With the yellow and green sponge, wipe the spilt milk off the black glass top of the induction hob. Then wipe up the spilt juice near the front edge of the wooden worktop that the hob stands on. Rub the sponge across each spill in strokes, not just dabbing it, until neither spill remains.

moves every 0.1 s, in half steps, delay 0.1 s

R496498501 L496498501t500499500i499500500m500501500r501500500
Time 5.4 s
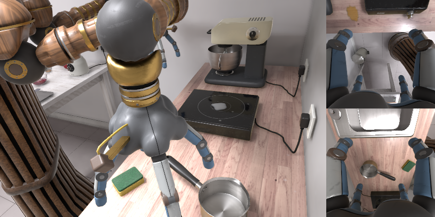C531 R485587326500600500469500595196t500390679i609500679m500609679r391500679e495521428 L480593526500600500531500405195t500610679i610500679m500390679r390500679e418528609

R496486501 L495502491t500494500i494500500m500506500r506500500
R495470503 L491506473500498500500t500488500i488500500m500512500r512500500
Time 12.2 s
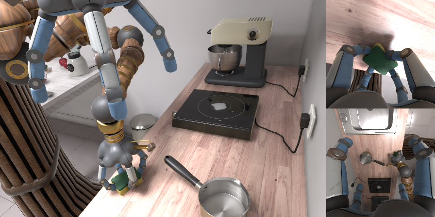C531 R471536337500600500469500595196t500390679i609500679m500609679r391500679e483494436 L449649385500600500558500419048t500531680i549499680m500463682r451499680e456556487

hold
L498494501
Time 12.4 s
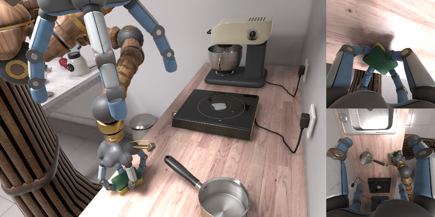C531 R471536337500600500469500595196t500390679i609500679m500609679r391500679e483494436 L449649385500600500558500419046t500531680i549499680m500466681r451499680e456556487

L501480502
L506460507
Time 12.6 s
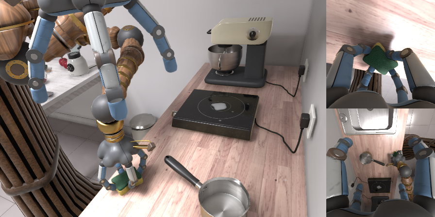C531 R471536337500600500469500595196t500390679i609500679m500609679r391500679e483494436 L449648385500600500558500419045t500531680i549499680m500467681r451499680e456556487

L522442521500504500500
L543430536500510500500
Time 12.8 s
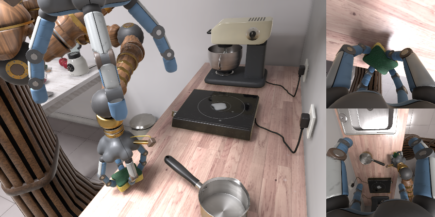C531 R471536337500600500469500595196t500390679i609500679m500609679r391500679e483494436 L450645385500600500558500419045t500531680i549499680m500467681r451499680e457554488

L562434548500514500500
L571444556500516500500
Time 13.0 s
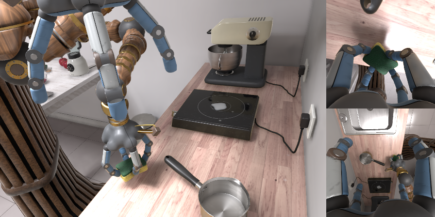C531 R471536337500600500469500595196t500390679i609500679m500609679r391500679e483494436 L457635390500600499554499416044t500531680i549499680m500467681r451499680e458549492

L578454560502516499500
L581462561502516499500
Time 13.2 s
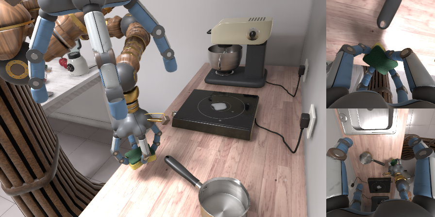C531 R471536337500600500469500595196t500390679i609500679m500609679r391500679e483494436 L465630397500600499549499413044t500531680i549499680m500467681r451499680e460546499

L582470561500518500500
L583476563500518500500
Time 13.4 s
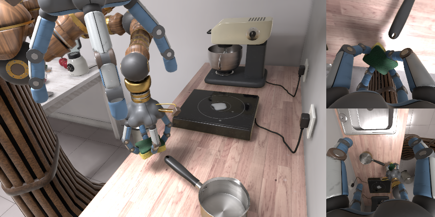C531 R471536337500600500469500595196t500390679i609500679m500609679r391500679e483494436 L472627402500600500545500410044t500531680i549499680m500467681r451499680e461543505

L583480565500518500500
L585482564500518500500
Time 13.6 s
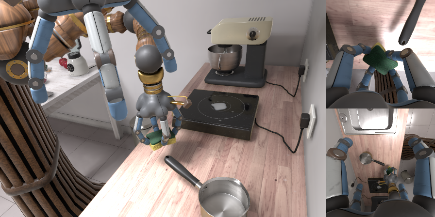C531 R471536337500600500469500595196t500390679i609500679m500609679r391500679e483494436 L484624410500600500536500407044t500531680i549499680m500467681r451499680e462542511

L585486564501518498500
L585488564501518498500
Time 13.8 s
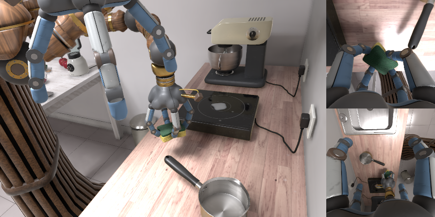C531 R471536337500600500469500595196t500390679i609500679m500609679r391500679e483494436 L491623415499600499531500405044t500531680i549499680m500467681r451499680e462542515

L585492564500518500500
L585494564500516500500
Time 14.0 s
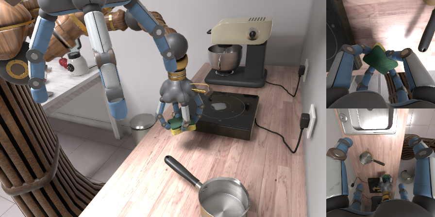C531 R471536337500600500469500595196t500390679i609500679m500609679r391500679e483494436 L503621424500600500523500403044t500531680i549499680m500467681r451499680e462541519

L583498565499518498500
L586502566501518498500
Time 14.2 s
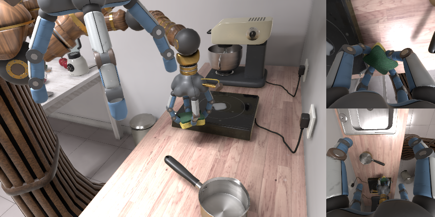C531 R471536337500600500469500595196t500390679i609500679m500609679r391500679e483494436 L511621429499600500518500402044t500531680i549499680m500467681r451499680e462541521

L586506566501518498500
L583510563499518498500
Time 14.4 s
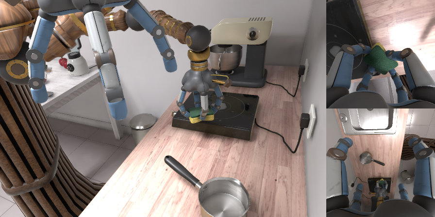C531 R471536337500600500469500595196t500390679i609500679m500609679r391500679e483494436 L523622438499600500509500400044t500531680i549499680m500467681r451499680e462542523

L581516561499518498500
L578520558501516498500
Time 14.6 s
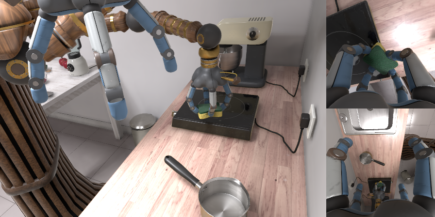C531 R471536337500600500469500595196t500390679i609500679m500609679r391500679e483494436 L530623443499600500504500400044t500531680i549499680m500467681r451499680e462544523

L565526549501514496500
L548530539499510496500
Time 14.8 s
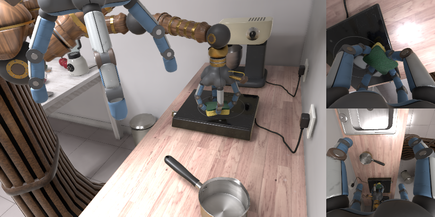C531 R471536337500600500469500595196t500390679i609500679m500609679r391500679e483494436 L541626451499600500496500400044t500531680i549499680m500467681r451499680e462546520

L527530524499506498500
L511524511501504498500
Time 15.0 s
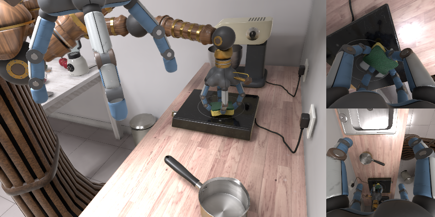C531 R471536337500600500469500595196t500390679i609500679m500609679r391500679e483494436 L546629455499600499493499400044t500531680i549499680m500467681r451499680e462548518

L501512502
hold
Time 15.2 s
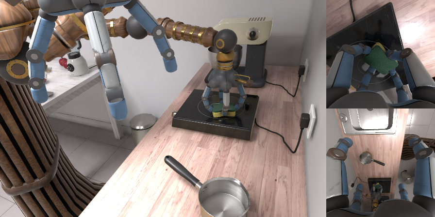C531 R471536337500600500469500595196t500390679i609500679m500609679r391500679e483494436 L547632456499600500492500400044t500531680i549499680m500467681r451499680e462550516

hold
L496498501
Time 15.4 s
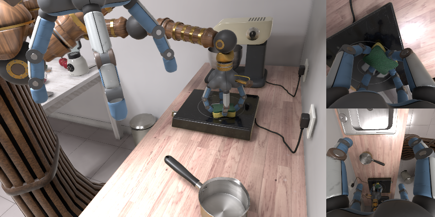C531 R471536337500600500469500595196t500390679i609500679m500609679r391500679e483494436 L547632456500600500492500400044t500531680i549499680m500467681r451499680e462550516

L497500503
L496508501
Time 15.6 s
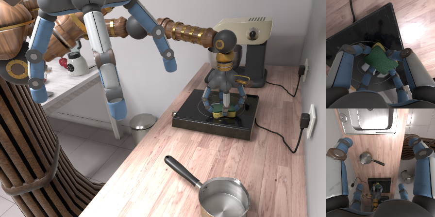C531 R471536337500600500469500595196t500390679i609500679m500609679r391500679e483494436 L547632456500600500492500400044t500531680i549499680m500467681r451499680e462550516

L497514505
L497510519
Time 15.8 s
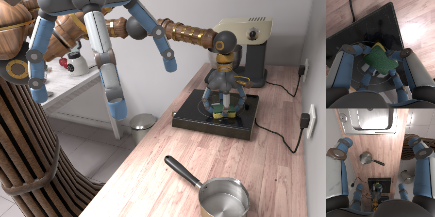C531 R471536337500600500469500595196t500390679i609500679m500609679r391500679e483494436 L547633456500600500492500400044t500531680i549499680m500467681r451499680e462550516

L499506542
L503504574m500505498
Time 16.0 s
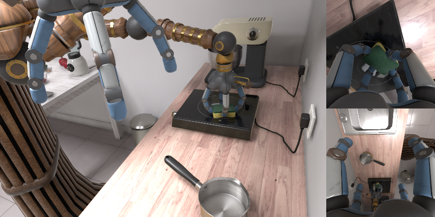C531 R471536337500600500469500595196t500390679i609500679m500609679r391500679e483494436 L547634457500600500492500400044t500531680i549500679m500468681r451500680e462551517

L505502602
L504502615
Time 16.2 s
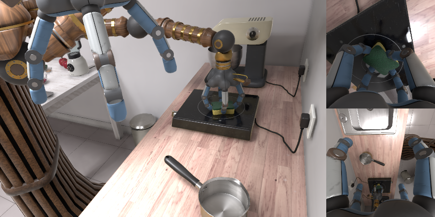C531 R471536337500600500469500595196t500390679i609500679m500609679r391500679e483494436 L548634466500600500491500400043t500532680i549500679m500469681r451500680e462551523

L502504609
L500504585
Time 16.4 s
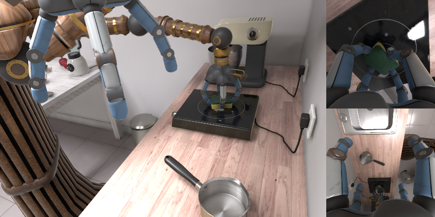C531 R471536338500600500469500595196t500390679i609500679m500609679r391500679e483494436 L549634478500600500492500400043t500532680i549500679m500469680r451500680e462550533

L496502555
L493504512
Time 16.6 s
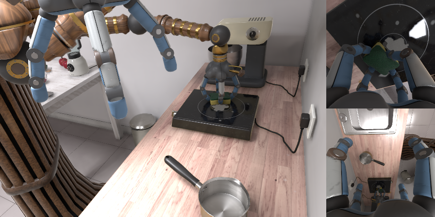C531 R471536338500600500469500595196t500390679i609500679m500609679r391500679e483494436 L549634485500600499492499400043t500532680i549500679m500469680r451500680e461550540

L491504473
L487504435
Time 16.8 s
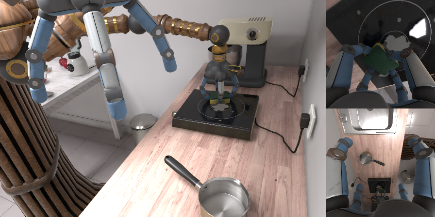C531 R471536337500600500469500595196t500390679i609500679m500609679r391500679e483494436 L549634485500600500492500400043t500531680i549499679m500468680r451499680e460550542

L483504405
L482504393
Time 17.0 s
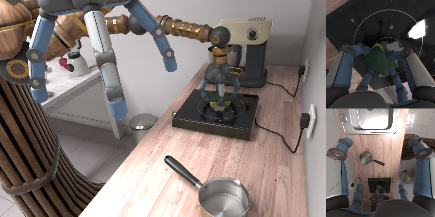C531 R471536337500600500469500595196t500390679i609500679m500609679r391500679e483494436 L548634478500600500492500400043t500531680i549499679m500468681r451498680e461550538

L482504395
L484504417
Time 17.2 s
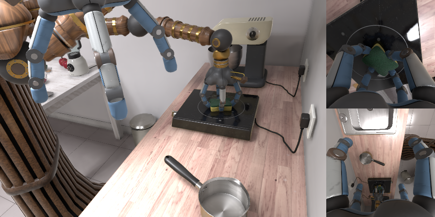C531 R471536337500600500469500595196t500390679i609500679m500609679r391500679e483494436 L546634466500600500492500400044t500531680i549499679m500468681r451498680e462550529

R497498505 L487504450
L490504492
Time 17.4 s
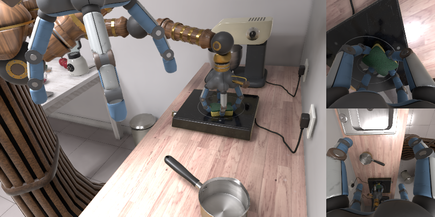C531 R471536337500600500469500595196t500390679i609500679m500609679r391500679e483494436 L545634458500600501492501400044t500531680i549499679m500467681r451498680e462551522

L494504533
L496504571
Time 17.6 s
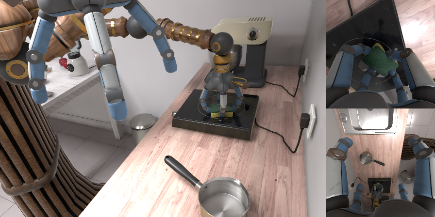C531 R471537337500600500469500595196t500390679i609500679m500609679r391500679e483494436 L545634457500600501492501400043t500531680i549499679m500468681r451499680e462551521

R496498501 L500504599
L501504612
